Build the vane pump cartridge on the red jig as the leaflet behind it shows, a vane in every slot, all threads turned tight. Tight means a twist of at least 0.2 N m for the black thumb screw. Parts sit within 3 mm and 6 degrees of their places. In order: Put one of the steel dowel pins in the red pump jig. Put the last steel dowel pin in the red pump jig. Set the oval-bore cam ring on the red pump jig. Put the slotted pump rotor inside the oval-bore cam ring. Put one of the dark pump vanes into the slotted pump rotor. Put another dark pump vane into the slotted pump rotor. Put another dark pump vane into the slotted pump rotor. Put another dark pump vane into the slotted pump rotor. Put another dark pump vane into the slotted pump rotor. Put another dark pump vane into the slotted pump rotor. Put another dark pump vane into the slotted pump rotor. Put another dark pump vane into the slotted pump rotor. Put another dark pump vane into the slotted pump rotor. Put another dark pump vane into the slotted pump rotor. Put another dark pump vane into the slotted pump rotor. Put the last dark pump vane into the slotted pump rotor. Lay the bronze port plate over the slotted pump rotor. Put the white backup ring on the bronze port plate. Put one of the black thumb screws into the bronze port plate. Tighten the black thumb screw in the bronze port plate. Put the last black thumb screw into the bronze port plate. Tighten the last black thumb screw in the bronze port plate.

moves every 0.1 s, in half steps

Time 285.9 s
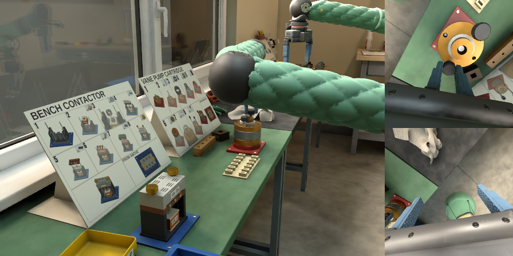C518 R610552638500600499587500548110e735517650 L553588571500600500400500500024e524533448

L502498499500500500511
hold
hold
hold
L501498497500492500500
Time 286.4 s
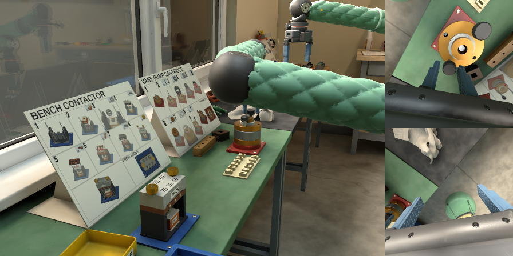C518 R610552638500600499587500548110e735517650 L553588571500600500400500500035e524533448

L500498496500452500500e502498510
L500496496500412500500
L501496497500396500500e504488509
L499498498500390500500
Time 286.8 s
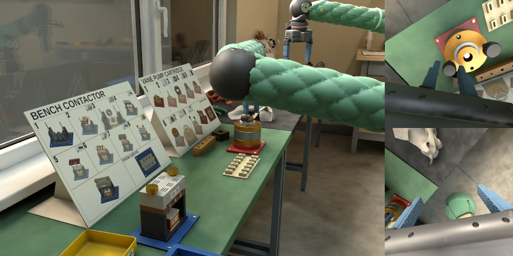C518 R610551638500600499587500548110e735517650 L553588571500600500415500448035e524531448

L499496498500390500500e504486511
L501498497500388500500
L501496497501388502500e506482509
L501496497501390502500
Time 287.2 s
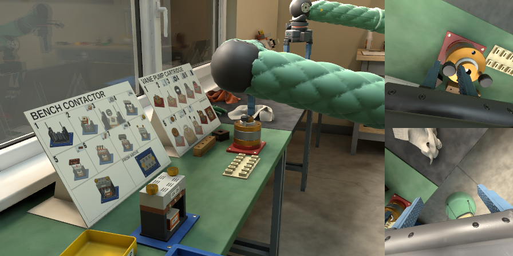C518 R610552638500600499587500548110e735517650 L553588571500600500483500401035e525526448

L501496497500392500500e506484509
L499498498500388500500
L499496498500390500500e506484510
L501498497500390500500
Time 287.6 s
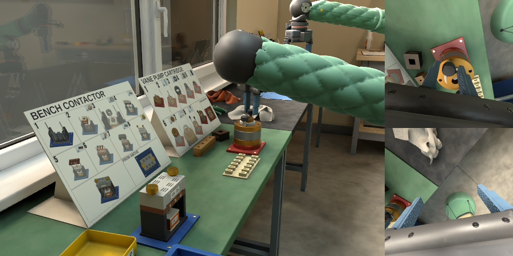C518 R610552638500600499587500548110e735517650 L553588571500600500561500421035e527521448

L501496497500390500500e506482510
L501498497500388500500
L501496497500390500500e506484510
L501498497500390500500e509480512
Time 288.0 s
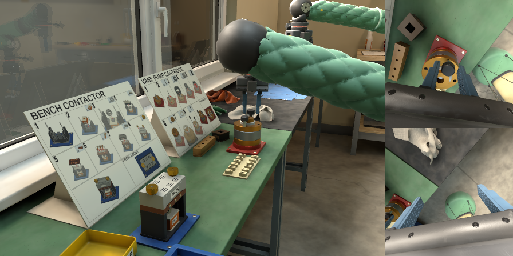C518 R610552638500600499587500548110e735517650 L553588571500600499600500493035e528516448

L499496498500392500500
L501496497500390500500e509478512
L500498496500388500500
L501496497501388502500e511476513
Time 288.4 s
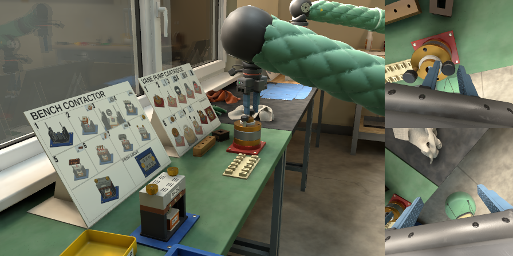C518 R610551638500600499587500548110e735517650 L553588571500600499572500569035e531510448

L501498497500390500500e514474514
L499496498502390499500
L499498498500390500500e515474516
L501498497500398500500
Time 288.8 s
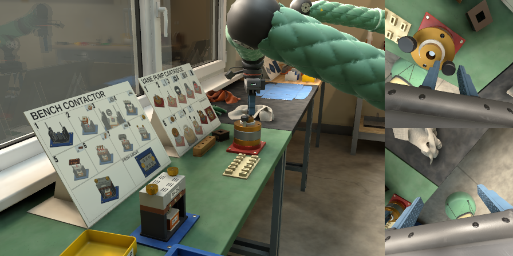C518 R610552638500600499587500548110e735517650 L553589571501600500497500600035e534502449

L501496497500438500500
hold
hold
L499498496501500502465
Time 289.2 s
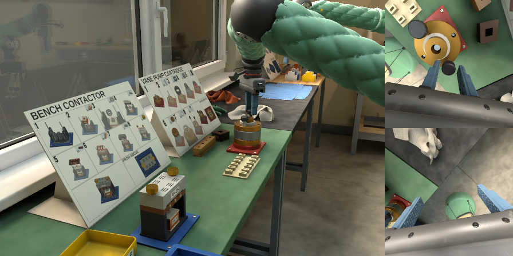C518 R610551638500600499587500548110e735517650 L553588571501600500470500595035e535500449

L501496497
hold
hold
hold
hold
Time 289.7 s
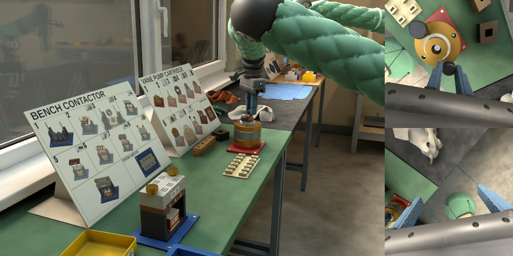C518 R610551638500600499587500548110e735517650 L553588571500600500469500595024e536500449

L501496497500546500500e489522511
L501496497500594500500e481538507
L501496497499608498500e481542507
L501496497499612498500
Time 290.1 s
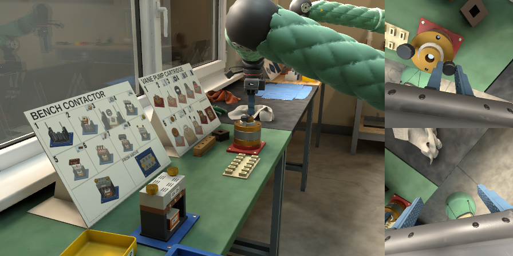C518 R610552638500600499587500548110e735517650 L553588571500600500533500594024e533505449

L502496499500610500500e482544509
L502496499500612500500e485538510
L502496499500612500500
L502496499500610500500e487538511
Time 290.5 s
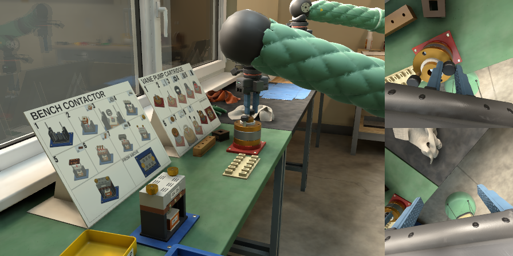C518 R610551638500600499587500548110e735517650 L553588571500600500593500538024e530512448

L502496499500610500500
L502496499500610500500e490534513
L502496499500608500500
L502496499500608500500e492532512
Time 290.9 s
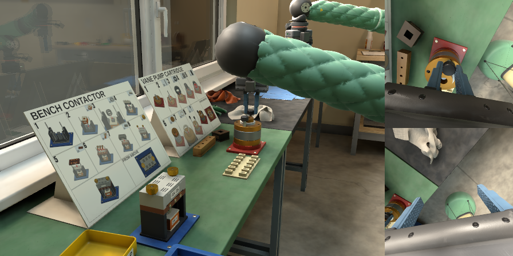C518 R610551638500600499587500548110e735517650 L552589571500600500590500457024e528518447

L502496499500610500500
L502496499500610500500e493530514
L502496499500612500500
L502496499500610500500e494526511
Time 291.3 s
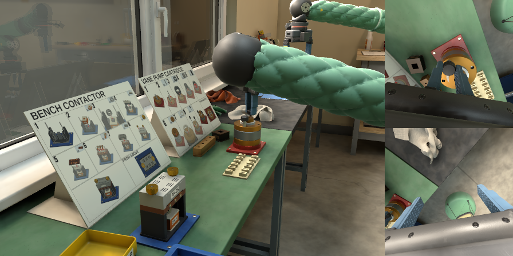C518 R610551638500600499587500548110e735517650 L552589571500600500528500404024e526524447

L502496499500612500500
L502496499500610500500e494528513
L502496499500610500500
L502496499500610500500e495528515
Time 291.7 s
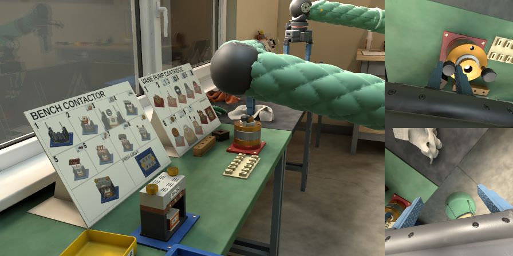C518 R610551638500600499587500548110e735517650 L552589571500600500447500415024e525528447

L502496499500610500500e496522512
L502496499500608500500
L502496499500610500500e496524512
L501496497500604500500
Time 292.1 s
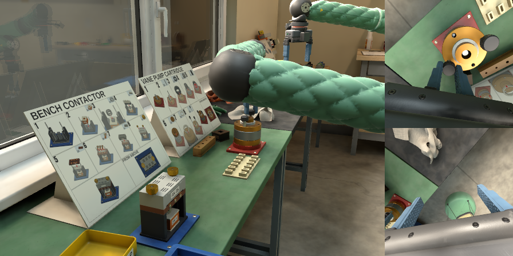C518 R610552638500600499587500548110e735517650 L553589571500600500402500481024e524532447

L501494497500566500500
hold
hold
L501494497500500500500
L501494497500500500511
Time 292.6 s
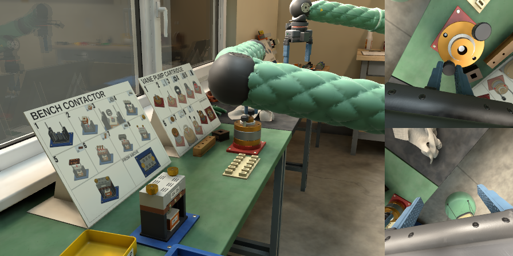C518 R610551638500600499587500548110e735517650 L553589571500600500400500500024e523534448

hold
hold
hold
L501500497500492500500
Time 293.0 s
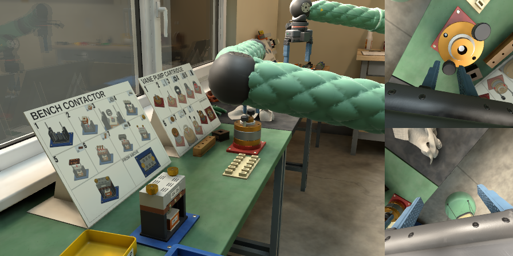C518 R611551638500600499587500548110e735517650 L553588571500600500400500499035e523534448

L501500497500454500500e502496510
L501498497500412500500
L501496497500394500500e504488511
L499498498500390500500
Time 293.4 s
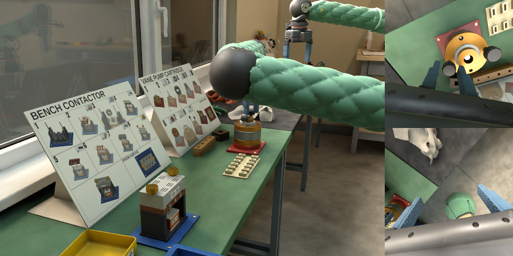C518 R610552638500600499587500548110e735517650 L553588571500600500421500439035e524531448

L499496498500388500500e504486511
L501496497500390500500
L501496497500392500500e504488511
L501498497500390500500e507482512
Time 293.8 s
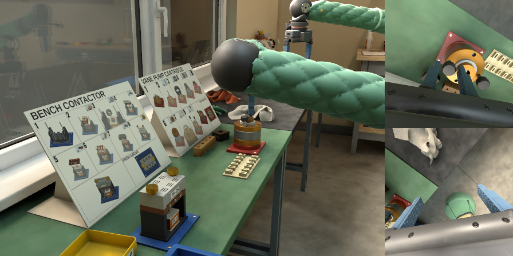C518 R610552638500600499587500548110e735517650 L553588571500600500492500400035e525527447

L501496497500390500500
L501496497500388500500e505486513
L499498498500390500500
L499498498500390500500e507482512
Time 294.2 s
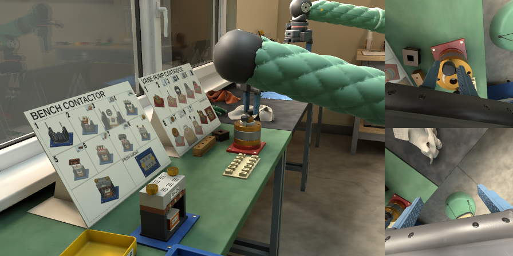C518 R610551638500600499587500548110e735517650 L553588571500600500568500427035e526522448

L501498497500390500500
L501494497500388500500e509480512
L501498497500390500500
L501496497500390500500e508482514
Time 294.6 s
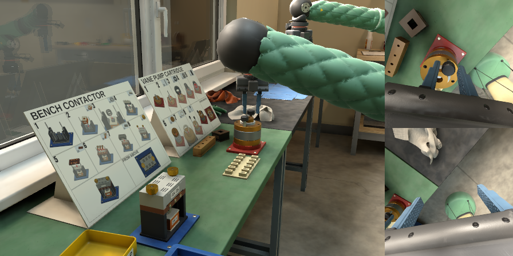C518 R611551638500600499587500548110e735517650 L553589571500600500600500502035e528516448

L501498497500390500500
L501496497500388500500e510478513
L500498496500388500500
L499494498500392500500e512476515
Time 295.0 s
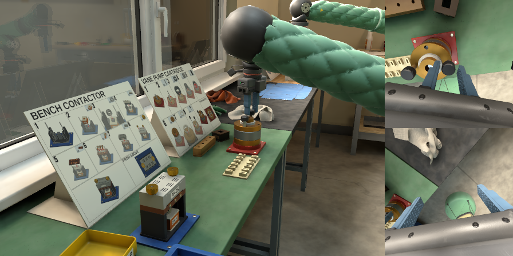C518 R610552638500600499587500548110e735517650 L553588571500600500565500576035e531510448

L501496497500388500500
L501496497500390500500e513474516
L501498497500392500500
L499496498501398502500e515474516
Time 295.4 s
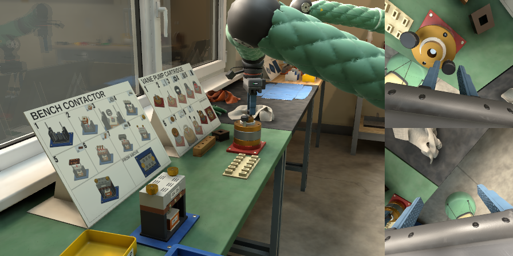C518 R611551638500600499587500548110e735517650 L553588571500600500488500599035e534503449

L499498498501436502500
L501496497500476500500
hold
L499498496502500499465
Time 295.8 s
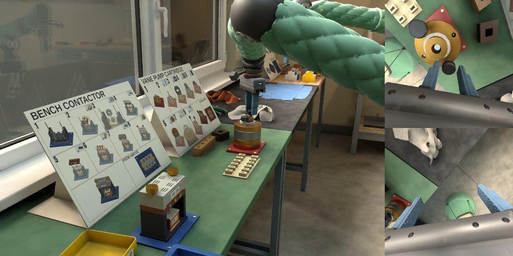C518 R610552638500600499587500548110e735517650 L553588571500600500469500595035e535500450

hold
hold
hold
hold
hold
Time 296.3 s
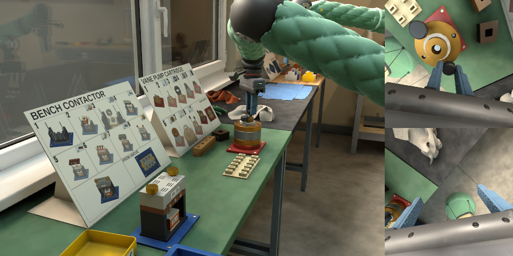C518 R610551638500600499587500548110e735517650 L553588571500600500469500595024e535500449

L502498499500548500500e490524513
L502498499500594500500
L501498497500610500500e481542507
L501498497500612500500
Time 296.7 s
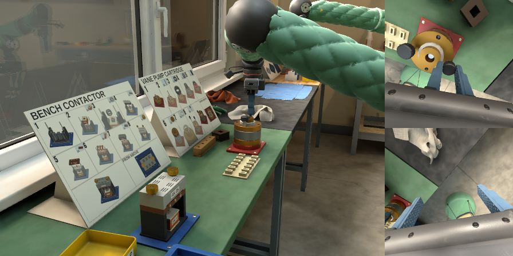C518 R610552638500600499587500548110e735517650 L553588571500600500533500594024e533505449

L502498499500612500500e483544511
L502498499500612500500e485540510
L502498499500612500500
L502498499500612500500e487538511
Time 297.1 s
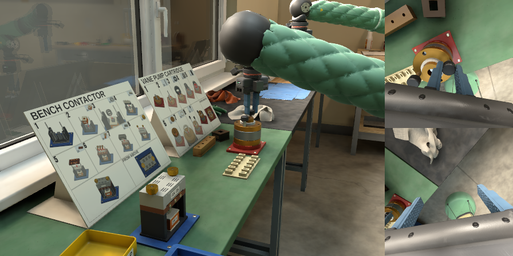C518 R610551638500600499587500548110e735517650 L553588571500600500593500537024e530513448

L502498499500610500500
L502498499500608500500e489534511
L502498499500610500500
L502498499500612500500e492532512
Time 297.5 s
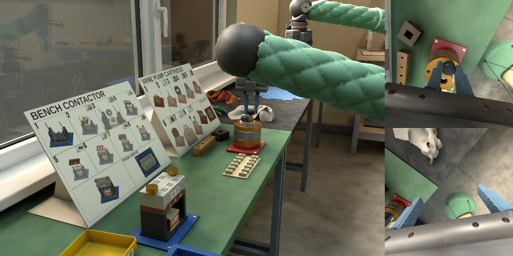C518 R610551638500600499587500548110e735517650 L553588571500600500590500457024e527519448

L502498499500610500500
L502498499500612500500e492532512
L502498499500612500500e493526509
L502498499500610500500
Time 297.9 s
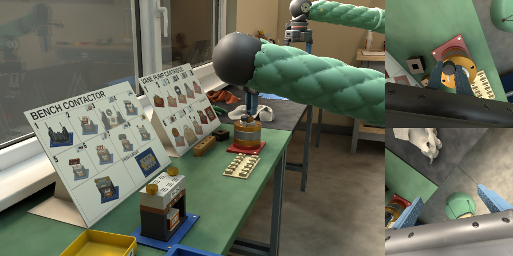C518 R610551638500600499587500548110e735517650 L552588571499600500528500404024e526523447

L502498499500610500500e494530511
L502498499500610500500
L502498499500610500500e494528511
L502498499499612498500
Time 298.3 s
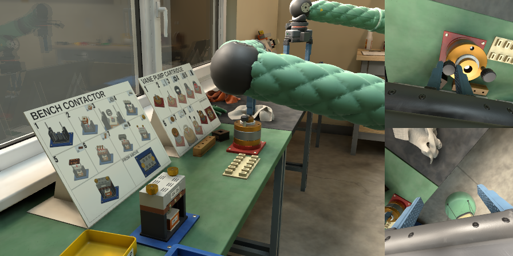C518 R610551638500600499587500548110e735517650 L552588571500600500448500415024e525528447

L502498499500612500500e496524510
L502498499500610500500
L502498499500608500500e496526512
L502498499500604500500
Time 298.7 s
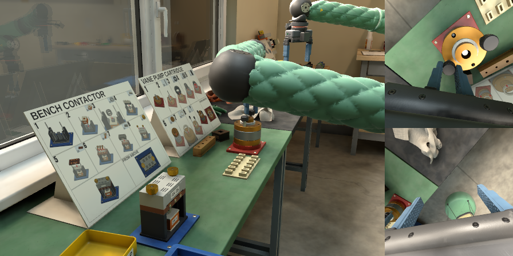C518 R610552638500600499587500548110e735517650 L553588571500600500402500481024e524532448

L502498499500562500500
L502498499500522500500
hold
hold
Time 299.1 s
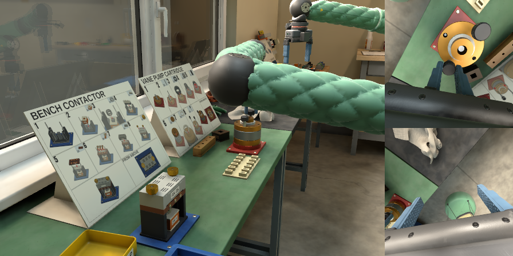C518 R610551638500600499587500548110e735517650 L553588571500600500400500500024e523534448

L501498497500500500511
hold
hold
hold
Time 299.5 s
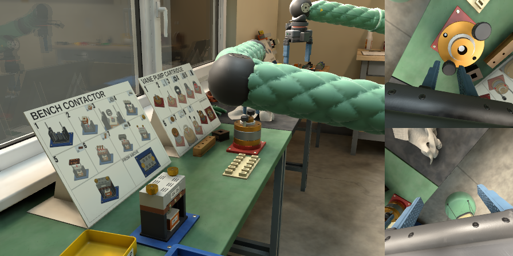C518 R610552638500600499587500548110e735517650 L553589571500600500400500500035e523534448

L501496497500492500500e502498510
L501498497500452500500e503494512
L501498497500412500500
L501498497500392500500e504488509
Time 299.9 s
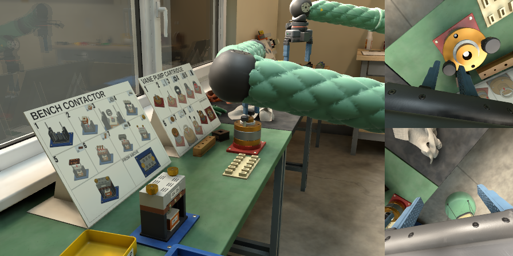C518 R610551638500600499587500548110e735517650 L553589571500600500410500456035e524533448

L499498498500390500500
L499496498501392502500e504488509
L501496497500390500500
L501496497500392500500e504488511
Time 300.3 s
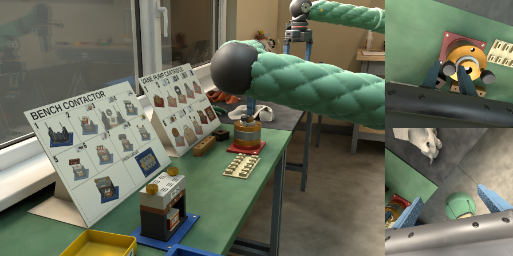C518 R611551638500600499587500548110e735517650 L553589571500600500472500404035e525528448

L501498497500388500500e506482510
L501496497500390500500
L501496497500390500500e505488513
L499496498500390500500e506482510
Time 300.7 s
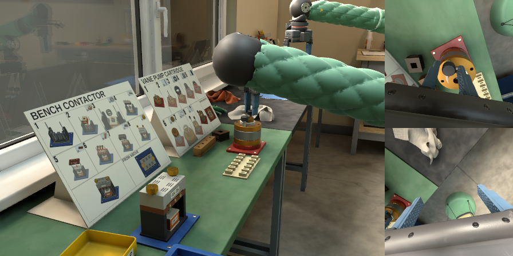C518 R610551638500600499587500548110e735517650 L553589571500600500552500415035e526524448

L499498498500388500500
L501498497500388500500e506484510
L501498497500390500500
L501496497500392500500e507482512
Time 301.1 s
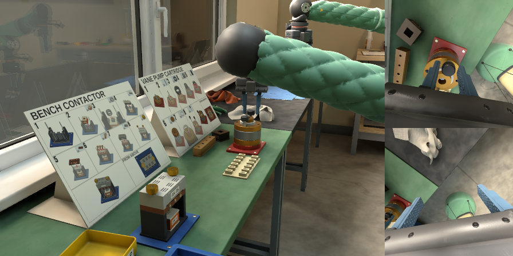C518 R610552638500600499587500548110e735517650 L553589571500600500598500483035e528519448

L501496497500390500500
L501496497500392500500e510480513
L501498497500392500500
L499496498500390500500e510478513
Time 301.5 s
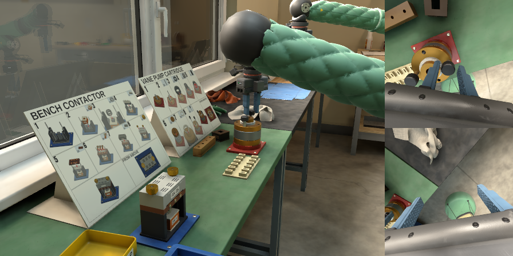C518 R611552638500600499587500548110e735517650 L553589571500600500579500561035e530513448

L499496498500390500500
L501496497500390500500e512476515
L500500496500390500500
L501496497501388502500e515472516
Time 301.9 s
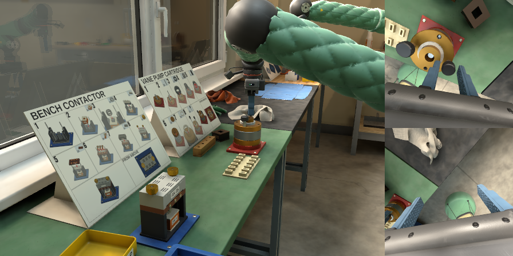C518 R611552638500600499587500548110e735517650 L553589571500600500508500600035e533506449

L501496497500390500500
L501496497500390500500e516470519
L499498496500398500500
L499496498500436500500
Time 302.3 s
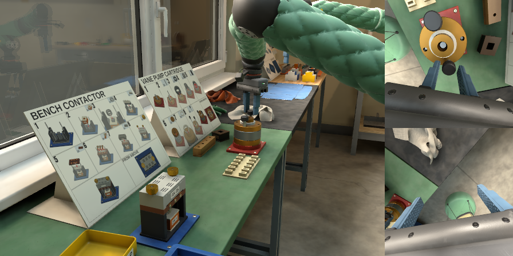C518 R611551638500600499587500548110e735517650 L553589571500600500437500577035e537498450

L501498497500478500500
hold
L501498497502500499465
hold
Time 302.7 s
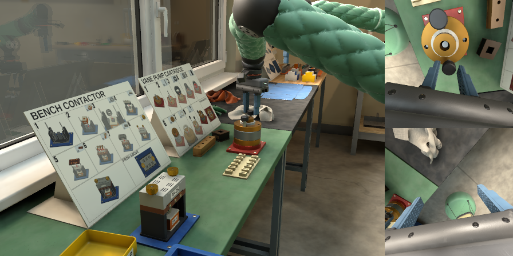C518 R610552638500600499587500548110e735517650 L553589571501600500433500574027e537497450

hold
hold
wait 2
L499498498501548502500e492520512
L499498498501594502500
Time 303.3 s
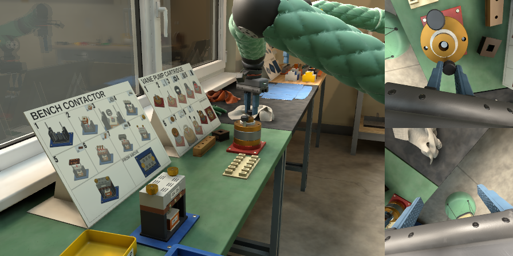C518 R611552638500600499587500548110e735517650 L553589571500600500444500583024e536498450

L499498498500608500500e480544508
L499498498500612500500
L499498498500610500500e481544507
L499498498500612500500
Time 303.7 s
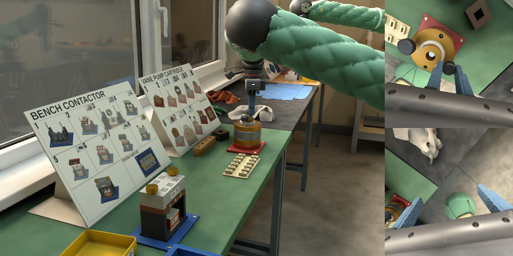C518 R610552638500600499587500548110e735517650 L553589571500600500523500597024e532506449

L500498500500612500500e484540509
L500498500500612500500
L500498500500610500500e487538510
L500498500500610500500e489534511
